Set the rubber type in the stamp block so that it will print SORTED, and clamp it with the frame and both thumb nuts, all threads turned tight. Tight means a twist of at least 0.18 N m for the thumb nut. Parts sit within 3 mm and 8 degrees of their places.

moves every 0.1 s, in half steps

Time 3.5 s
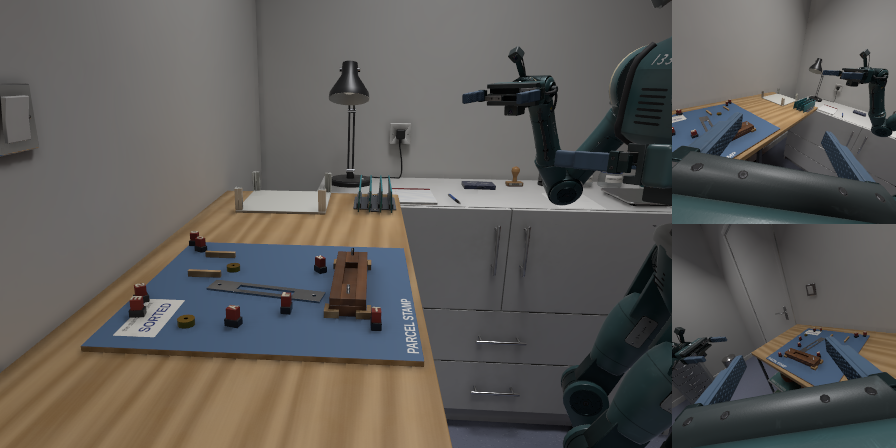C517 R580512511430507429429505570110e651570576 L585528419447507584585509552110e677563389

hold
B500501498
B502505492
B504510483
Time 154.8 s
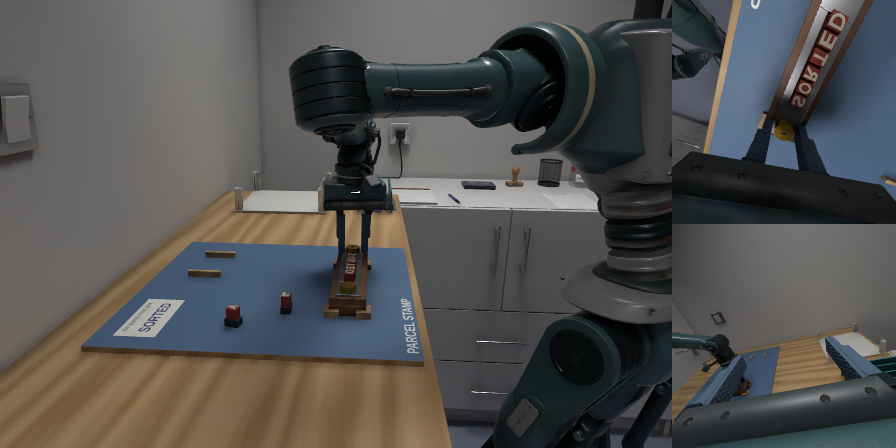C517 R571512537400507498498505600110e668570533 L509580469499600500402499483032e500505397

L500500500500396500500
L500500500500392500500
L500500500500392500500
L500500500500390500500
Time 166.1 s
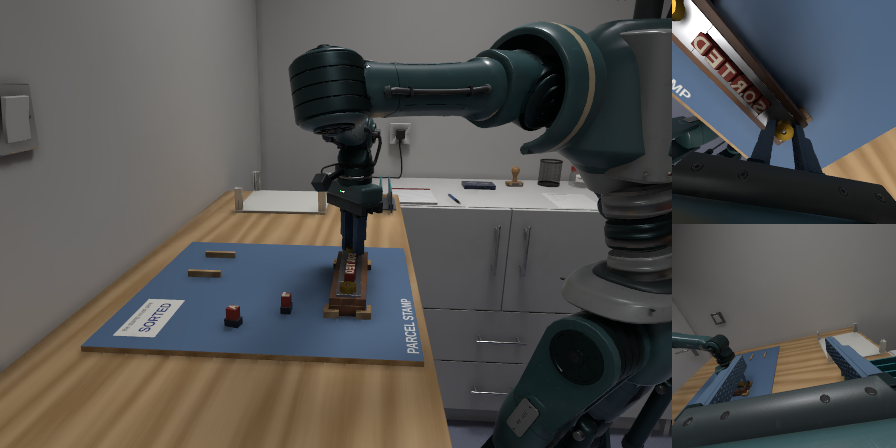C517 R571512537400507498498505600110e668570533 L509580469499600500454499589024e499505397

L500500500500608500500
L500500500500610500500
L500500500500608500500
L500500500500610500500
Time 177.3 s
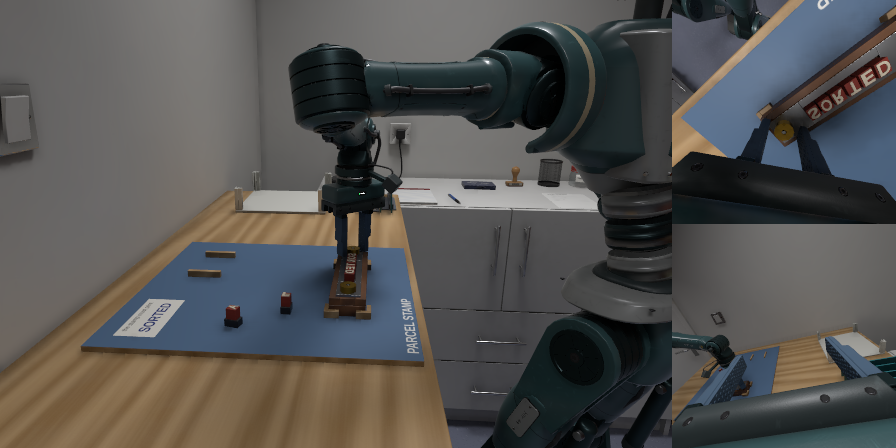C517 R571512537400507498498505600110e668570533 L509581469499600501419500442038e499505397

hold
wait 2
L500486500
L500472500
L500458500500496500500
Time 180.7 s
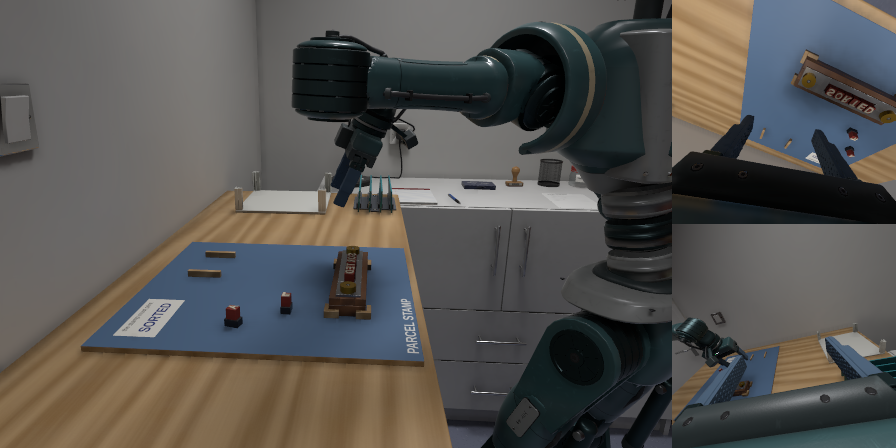C517 R571512537400507498498505600110e668570533 L501554474459591510507514401081e500502397

hold
hold
hold
hold
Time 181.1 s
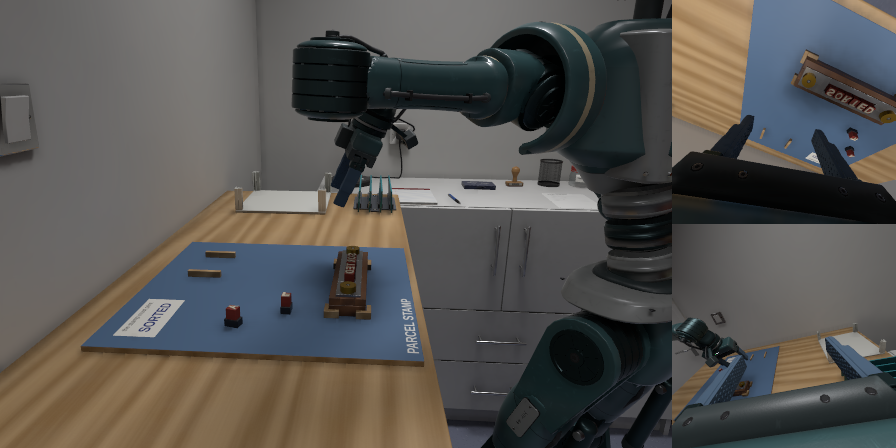C517 R571512537400507498498505600110e668570533 L501554474459591510507514401081e500502397

done
